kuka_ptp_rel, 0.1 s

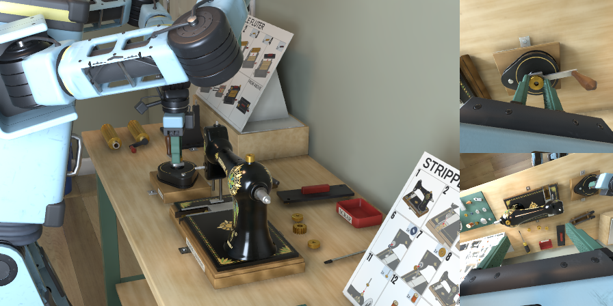R joints 114 42 -68 108 -70 115 -107, 383 -199 410, 0 0 -100, 0 100 0, 110. L joints 107 28 -118 119 -98 66 -109, 348 108 85, 0 1 -100, 34 94 1, 27. Torso joints 503. Base. Camera 0 -1461 696, 28 89 -35, 95 -30 0

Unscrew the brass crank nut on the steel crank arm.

L: PTP_REL {A1 -0.67, A2 0.32, A3 0.75, A4 -0.05, A5 -0.21, A6 0.65, A7 10.79}
L: GRIP(0.3)
